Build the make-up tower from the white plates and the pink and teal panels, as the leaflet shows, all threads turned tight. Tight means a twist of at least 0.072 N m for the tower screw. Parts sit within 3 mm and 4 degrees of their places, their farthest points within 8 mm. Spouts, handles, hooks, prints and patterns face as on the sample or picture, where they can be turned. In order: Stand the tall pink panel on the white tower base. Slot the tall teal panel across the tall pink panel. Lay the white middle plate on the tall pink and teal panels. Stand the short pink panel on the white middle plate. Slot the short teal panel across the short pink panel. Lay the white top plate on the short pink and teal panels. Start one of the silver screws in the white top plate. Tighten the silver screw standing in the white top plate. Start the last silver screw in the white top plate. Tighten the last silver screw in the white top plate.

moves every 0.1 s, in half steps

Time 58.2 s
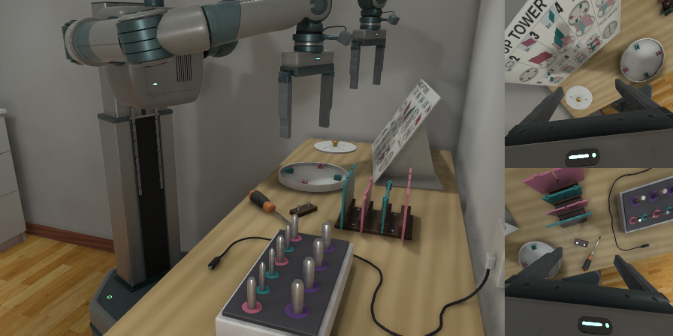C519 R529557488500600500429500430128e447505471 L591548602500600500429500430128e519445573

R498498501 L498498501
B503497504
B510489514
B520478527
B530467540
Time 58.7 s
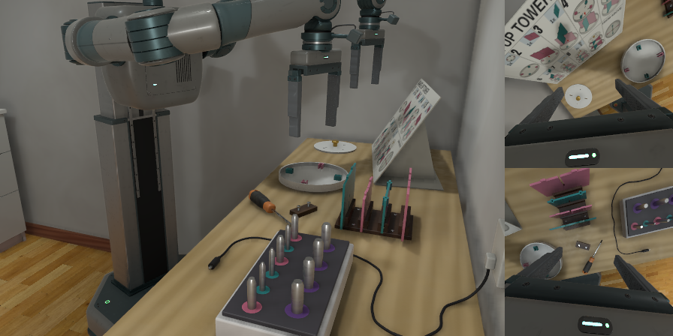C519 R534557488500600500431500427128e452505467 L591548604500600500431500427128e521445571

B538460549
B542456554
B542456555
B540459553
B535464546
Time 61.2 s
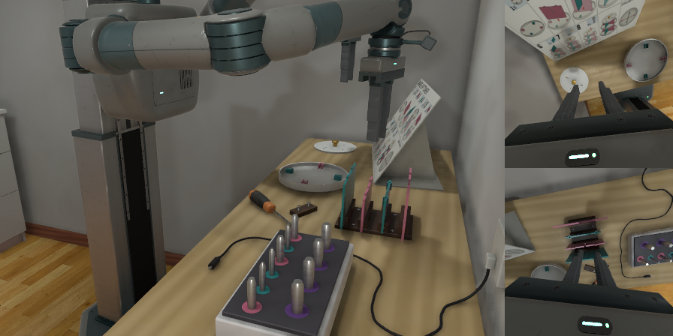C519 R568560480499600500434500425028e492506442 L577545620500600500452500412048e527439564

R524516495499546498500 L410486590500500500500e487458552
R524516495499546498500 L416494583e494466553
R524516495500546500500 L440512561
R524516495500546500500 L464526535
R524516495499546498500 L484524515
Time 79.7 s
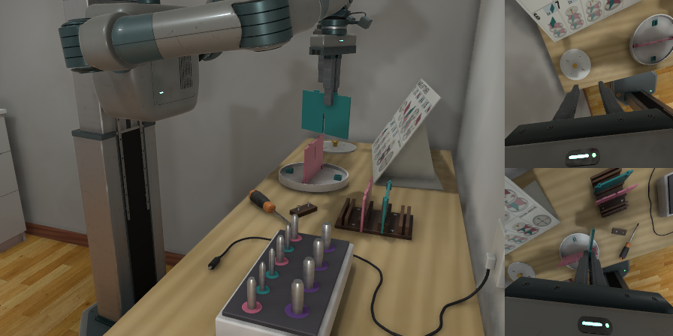C519 R550550534500600500425500434004e503497464 L563548634500600500452500412048e526432575

R492486569500456500500e516468554
R492486569502456499500
R492492569502454499500
R492514565502458499500
R493540556500464500500
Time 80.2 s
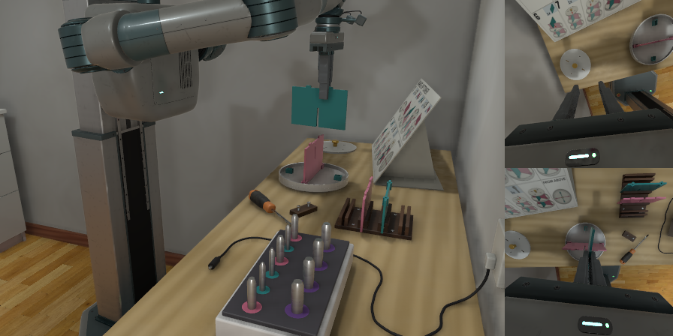C519 R549550549500600500451500413004e507493475 L563548634500600500452500412048e526432575

R493554539500476500500
R494550519
R496532506
R497516499
hold
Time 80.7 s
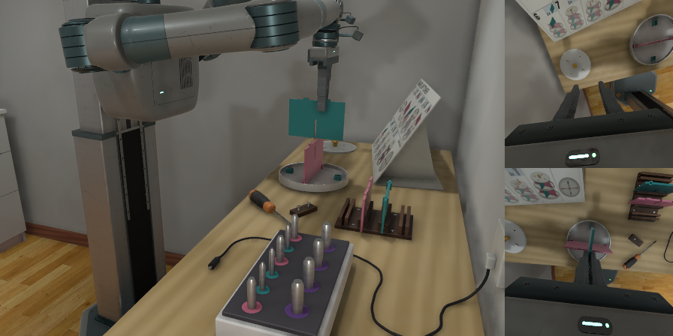C519 R549558553500600500458500409004e508499479 L563548634500600500452500412048e526432575

hold
hold
R497500499
R496504500
R496514500
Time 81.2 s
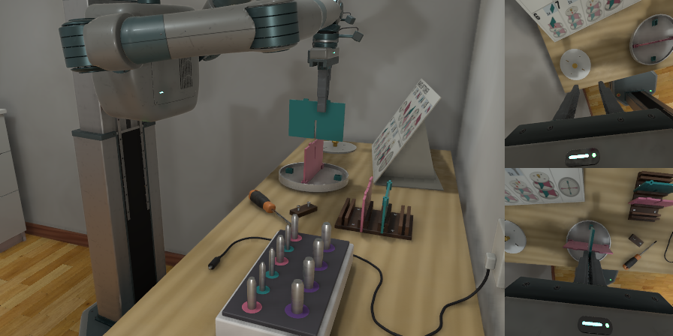C519 R549559553500600500458500409004e508499478 L563548634500600500452500412048e526432575

R496524500
R497540499
R497552499
R497562499
R497564499
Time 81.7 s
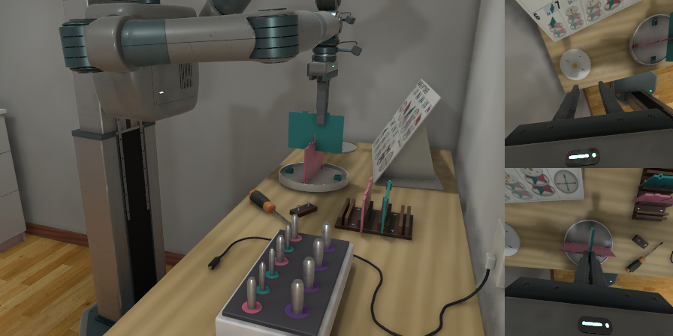C519 R549568553500600500458500409004e509504478 L563548634500600500452500412048e526432575

R497554499
R498542501
R498538501499498498500
R498540501
R497544499
